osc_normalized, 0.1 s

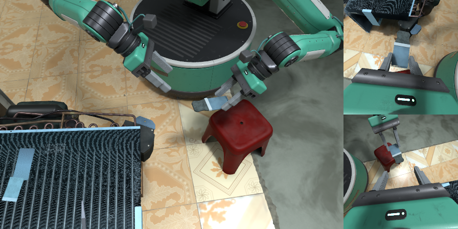R 504 250 510, -25 65 -72, 81 55 22, 75. L 406 383 407, 60 -38 -70, -64 -76 -14, 47. Camera 861 550 1059, -42 -33 -84, -60 80 -2

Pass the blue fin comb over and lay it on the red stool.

[0.002, -0.015, 0.016, 0.000, 0.000, 0.000, -0.36, -0.080, 0.049, -0.090, -0.013, 0.028, 0.106, 0.31]
